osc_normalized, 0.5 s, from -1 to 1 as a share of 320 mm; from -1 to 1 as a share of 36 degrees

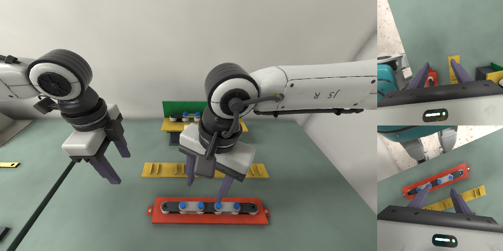R 307 -15 138, -9 5 -100, 41 91 1, 68. L 340 220 143, 0 0 -100, 99 11 0, 70. Base. Camera 153 9 488, 73 8 -68, 11 -99 0

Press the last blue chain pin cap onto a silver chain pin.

[0.134, -0.422, 0.012, -0.027, -0.070, -0.001, -0.09, 0.000, 0.000, 0.000, 0.000, 0.000, 0.000, -0.09, 0.000, 0.000, 0.000]
